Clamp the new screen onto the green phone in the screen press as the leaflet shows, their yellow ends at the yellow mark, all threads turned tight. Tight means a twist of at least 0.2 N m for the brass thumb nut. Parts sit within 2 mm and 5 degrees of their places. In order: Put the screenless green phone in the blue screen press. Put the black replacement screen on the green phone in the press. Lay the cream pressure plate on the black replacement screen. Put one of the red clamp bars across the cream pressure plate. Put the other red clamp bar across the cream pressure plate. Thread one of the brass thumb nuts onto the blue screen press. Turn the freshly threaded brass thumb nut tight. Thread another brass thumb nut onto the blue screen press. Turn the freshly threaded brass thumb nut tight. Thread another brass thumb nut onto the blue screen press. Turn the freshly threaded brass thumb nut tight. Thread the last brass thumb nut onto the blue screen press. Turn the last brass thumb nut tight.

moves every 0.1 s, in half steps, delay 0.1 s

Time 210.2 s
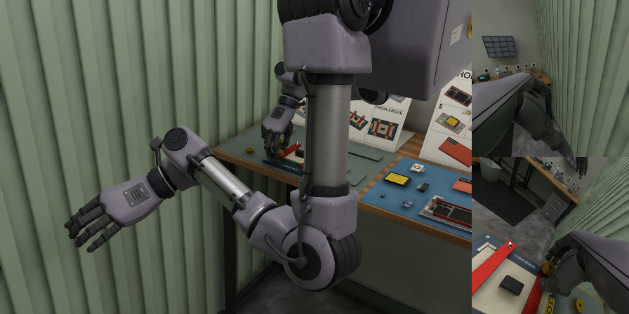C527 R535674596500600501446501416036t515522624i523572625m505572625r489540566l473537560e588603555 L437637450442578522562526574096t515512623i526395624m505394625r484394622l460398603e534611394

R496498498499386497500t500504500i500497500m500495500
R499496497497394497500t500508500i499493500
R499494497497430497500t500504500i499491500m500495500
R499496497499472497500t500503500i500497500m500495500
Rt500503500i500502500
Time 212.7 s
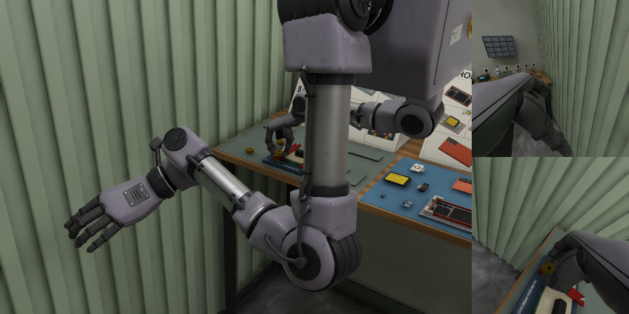C527 R535674596500600499422501562019t514529624i522564625m505563625r488543556l472540551e609615524 L437637450442579522562526574096t515512623i526395624m505394625r484394622l460398603e534611394

R499500502503612497500t502516495i499493498
R499500502503614497500m500493497
R499500502502614496500
R499500502502614496500
R499500502501614498500
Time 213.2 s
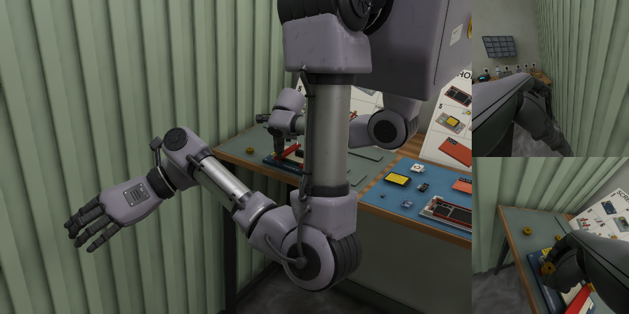C527 R534674596499600499512501599019t515529624i522564625m505562625r488543555l472540550e589615514 L437637450442578522562526574096t515512623i526395624m505394625r484394622l460398603e534611394

R499500502501610498500
R499500502499612497500
R499500502499614497500
R499498502499614497500
R499498502497614497500t502508498i500497499m500496499
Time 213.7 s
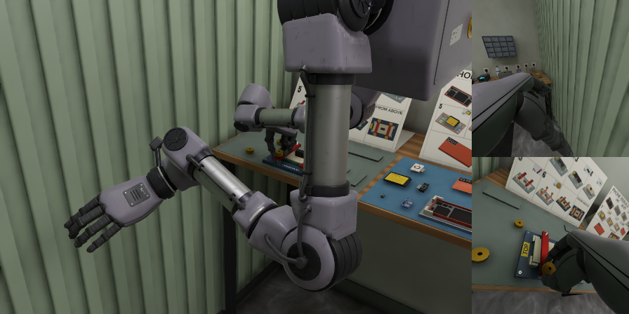C527 R534674596499600500586501550019t514529624i522564625m505563625r488543555l472540550e567608528 L437637450442578522562526574096t515512623i526395624m505394625r484394622l460398603e534611394

R499498502496614498500t501500500i500499500m500499500
R502498501498590499500t500499500i500501500m500500499
R502498501498546499500t500499500m500500499
R501500498498506499500t500499500i500501500
R498498499498480499500t501499500i500501500m500501500
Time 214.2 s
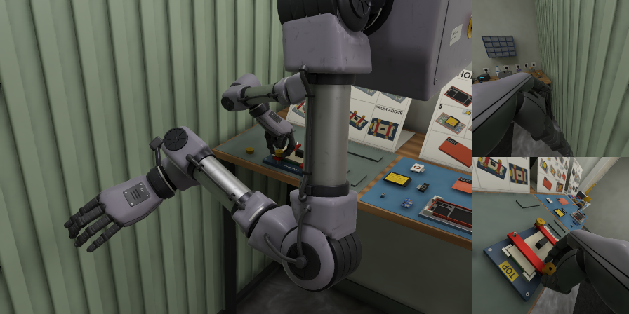C527 R535674596500600501593500463023t513527624i522565625m505565625r488543555l472540550e556595546 L437637450442578522562526574096t515512623i526395624m505394625r484394622l460398603e534611394

R498500499498450499500t501495500i500505500m500504500r500500501
R498500499498418499500t501494500i501506500m500507500r500498505l500499504
R502502496500396500500t501496500m500507500r500497506l501498506
R502502496500390500500m500503500r500497507l501498506
R501502498500386500500r500499505l500499504
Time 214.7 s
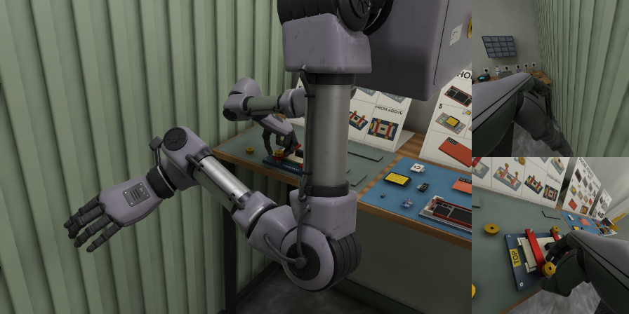C527 R534674596500600499599500515035t514522624i523571625m505572625r488541560l473539554e562603535 L437637450442578522562526574096t515512623i526395624m505394625r484394622l460398603e534611394

R500500500502388501500r500500504l500499503
R503500499502386501500
R503502499502386501500
R500502500502388501500r500500501l500500501
R500500500501386503500
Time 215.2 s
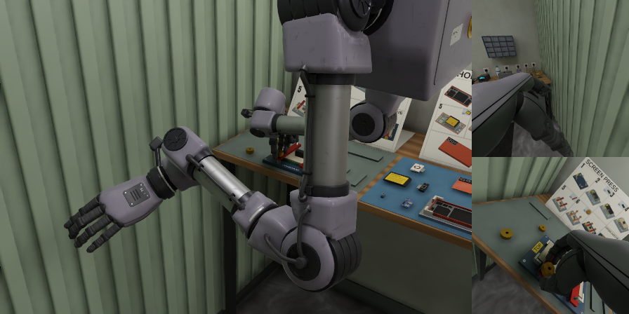C527 R534674596501600499538501592035t515522624i523572625m505572625r489540565l473537559e582614517 L437637450442579522563526574096t515512623i526395624m505394625r484394622l460398603e534611394

R503500499501388503500
R502498501501386503500
R501498503499386502500
R499498502499388502500
R499498502498388504500
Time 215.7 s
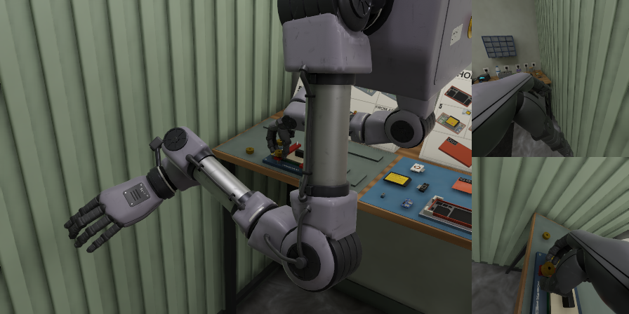C527 R535674596502600500441501581035t515522624i523572625m505572625r489540566l473537559e604616518 L437637450442579522563526574096t515512623i526395624m505394625r484394622l460398603e534611394

R500500500498388504500
R499498502497386503500
R499498502497388501500
R499496502497386501500
R500496500497386501500
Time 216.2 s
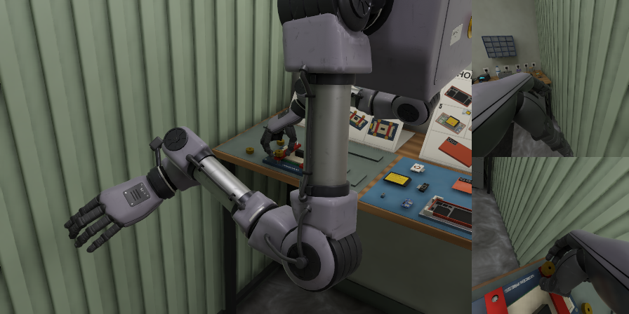C527 R535675596501600501400501493035t515522624i523572625m505572625r489540566l473537559e610610541 L437637450442578522563526574096t515512623i526395624m505394625r484394622l460398603e534611394

R499496502496386500500
R497498501496386500500
R496498500496386498500
R498498499498388499500
R499496497498386499500t500502500i500498500m500497500
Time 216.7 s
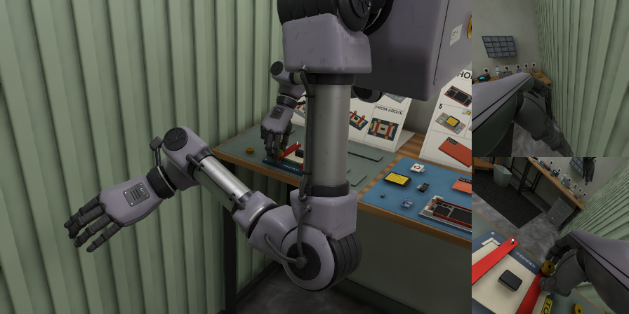C527 R535675597500600501454501411035t515522624i523572625m505572625r489540566l473537559e585602556 L437637450442578522562526574096t515512623i526395624m505394625r484394622l460398603e534611394

R499496497499388497500t500506500i499494500m500494500
R497496497500410496500t500509500i499491500m500496500
R497496497499452497500t500503500i500496500m500496500
R503498499499486497500t500502500i500501500m500496500
Rt500498500m500496500
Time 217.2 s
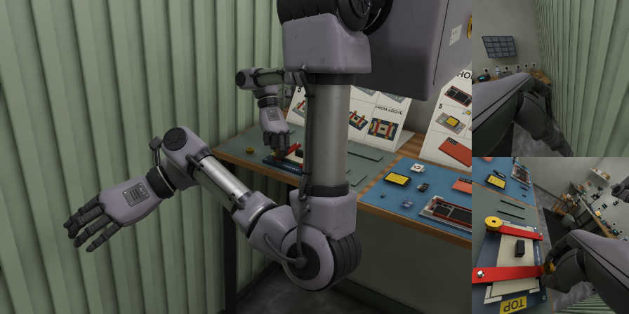C527 R534674596499600500532500405024t515528624i522567625m505568625r489540566l473537559e560589559 L437637450442578522562526574096t515512623i526395624m505394625r484394622l460398603e534611394

Rt501505499i500497499m500499499r500500499
Rt501510498i499493499m500497498r500500497l500500497
R500500500501508498500t501509498
R500500500500522500500t501508498r500500497
R500500500500550500500t501510498i500494499m500496499r500500497l500500498
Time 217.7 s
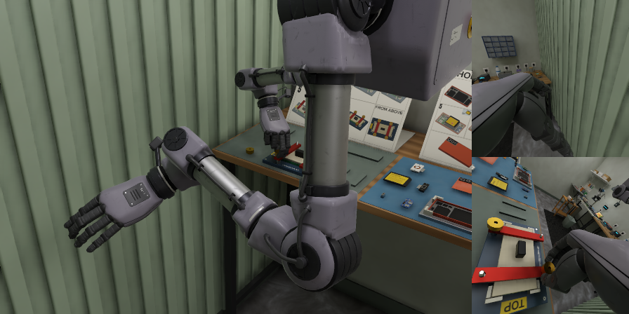C527 R535674596500600500532500405020t515529624i522565625m505565624r489540564l473537557e559589559 L437637450442578522562526574096t515512623i526395624m505394625r484394622l460398603e534611394

R500502500500582500500t501512497i499493498m500495499l500500498
R500502500500604500500t501513496m500495498r500500497l500500498
R500500500501612503500t502514495i499491497m500494497r500501497l500500498
R500500500501612503500t502516495i499490497m500493497l500501498
R500500500499614502500t502517495i499489497r500501497l500501498
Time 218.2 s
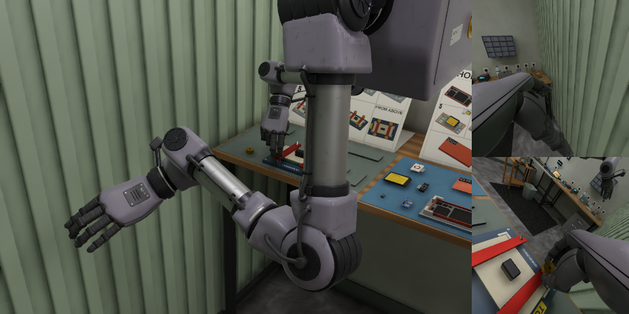C527 R535674596501600500471501404019t515530624i522565625m505565624r489540560l473537555e581601557 L437637450442579522563526574096t515512623i526395624m505394625r484394622l460398603e534611394

R499500502499612502500r500501498l500501498
R497500501501612503500
R497500501503612503500
R497500501503614503500t502517494r500501499l500501499
R497500501502612501500
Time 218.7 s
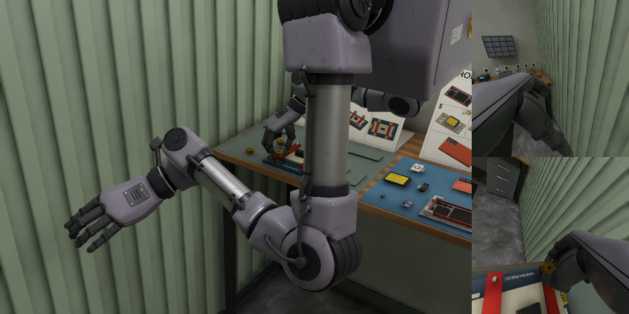C527 R535674596502600499401501486019t515530624i522565625m505564624r488542557l473538552e609609543 L437637450442579522563526574096t515512623i526395624m505394625r484394622l460398603e534611394

R499500502502614501500
R498500504504614502500
R499500502504612500500i499491497m500495498l500501500
R499500502503612497500
R498500504503612497500
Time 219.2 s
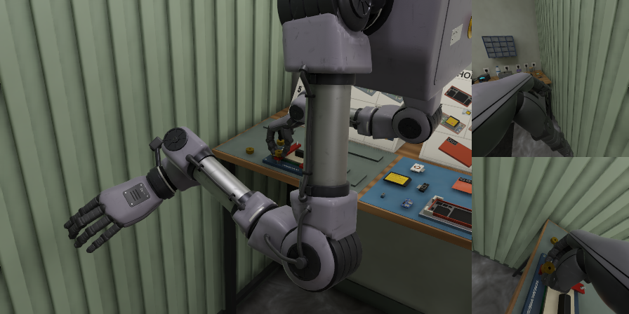C527 R535674596500600498436501577019t515530624i522564625m505564624r488543556l472540551e606615520 L437637450442579522562526574096t515512623i526395624m505394625r484394622l460398603e534611394

R498500504503610497500
R498500504503614497500
R498500504502614496500
R499500502502612496500
R501500503501612498500
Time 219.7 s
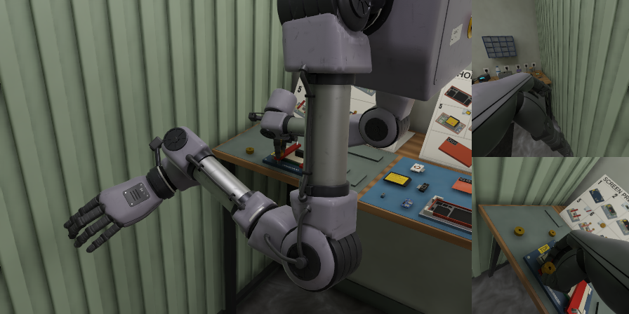C527 R534674596499600499532501595019t514530624i522564625m505563624r488543556l472540551e585614516 L437637450442578522562526574096t515512623i526395624m505394625r484394622l460398603e534611394

R501500503501612498500
R501500503499612497500
R501500503497614497500
R501498503497614497500t502509498i500495499m500497500
R502498501499614497500t501500500i500499500m500499500
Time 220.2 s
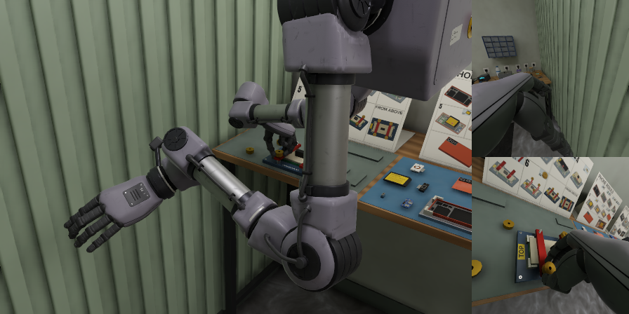C527 R534675596499600501598501522019t514530623i522564625m505564624r488543556l472540551e563605533 L437637450442578522562526574096t515512623i526395624m505394625r484394622l460398603e534611394

R502498501499588497500t500499500i500501500m500500499
R502498501496544498500m500500499
R501500498497506501500t501500500i500501500m500501500
R501500498498480499500t501499500i500501500
R501500498498450499500t501495500i500505500m500504500r500500501
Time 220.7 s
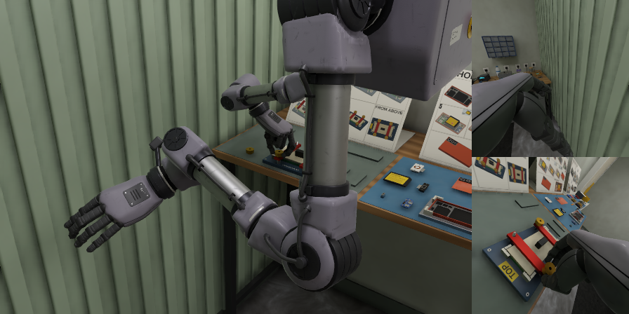C527 R534674596500600500593500464023t513528624i522566625m505566624r488543556l472540551e555595546 L437637450442578522562526574096t515512623i526395624m505394625r484394622l460398603e534611394

R498500499500418500500t501494500m500505500r500498505l500499504
R499502497500396500500i500504500r500499505l501497505
R501502498500390500500i500502500m500502501r500499505l501498506
R500500500502388501500m500501501r500499505l500499504
R501502498502386501500t500500501r500499505l500500503
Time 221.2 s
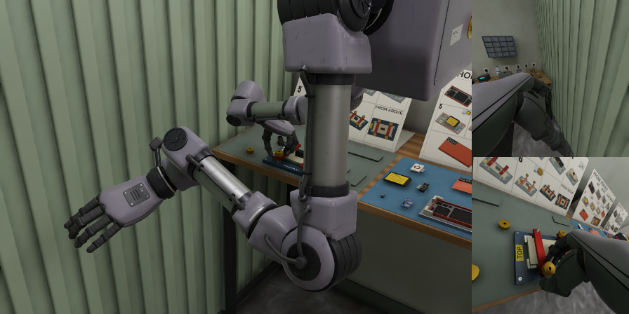C527 R534674596500600499594500535034t515522624i523571625m505571624r488541561l473538556e565606531 L437637450442579522562526574096t515512623i526395624m505394625r484394622l460398603e534611394

R502502496502388501500l500500502
R500500500502386501500
R502500501502388501500
R502500501502386501500
R503500499501386503500
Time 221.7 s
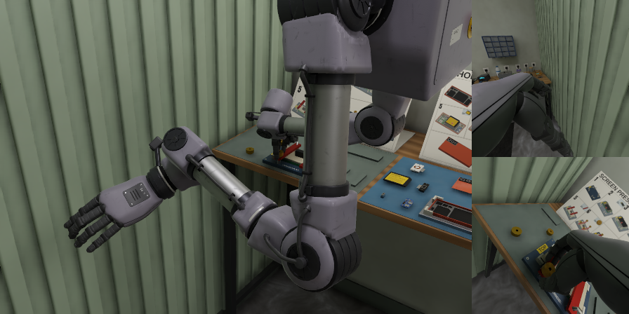C527 R534674596501600499529501596035t515522625i523571625m505572625r489540566l473538559e587615515 L437637450442579522563526574096t515512623i526395624m505394625r484394622l460398603e534611394

R500498500501386503500
R499498502499388502500
R499498502499388502500
R501498503498386504500
R502498501498384504500
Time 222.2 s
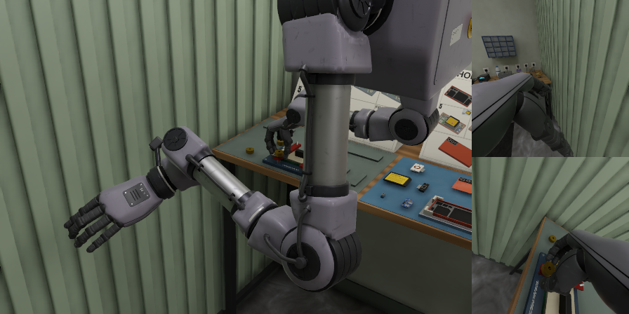C527 R535675596502600500427501568035t515522625i523571625m505572625r489540566l473538559e607615522 L437637450442579522563526574096t515512623i526395624m505394625r484394622l460398603e534611394

R499496502498386504500
R497496501497386501500
R499496502497386501500
R497498501497388501500
R499498502496388500500
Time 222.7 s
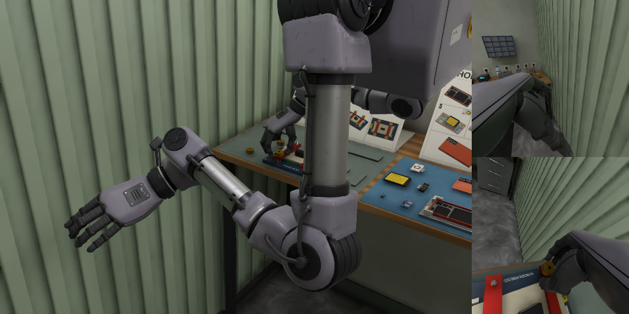C527 R535675596501600501402502481035t515522625i523571625m505572625r489540566l473538559e607609545 L437637450442578522562526574096t515512623i526395624m505394625r484394622l460398603e534611394

R497498501496388500500
R497496501498386499500
R498498499498386499500
R497498497499388497500t500505499i500498500m500497500
R499496497499386497500t500506499i500496500m500495500
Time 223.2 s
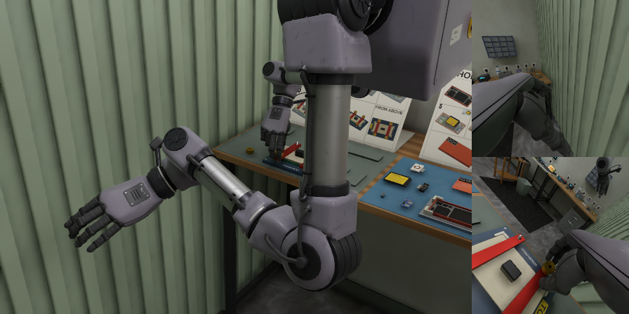C527 R535675597499600501474501404035t515522625i523571625m505572625r489540566l473538559e578599558 L437637450442578522562526574096t515512623i526395624m505394625r484394622l460398603e534611394

R499496497499412497500t500506500m500495500
R498496499499452497500i500496500m500495500
R500498500t500503500i500496500m500495500
Rt500503500i500496500
Rt500503499i500499500m500498499
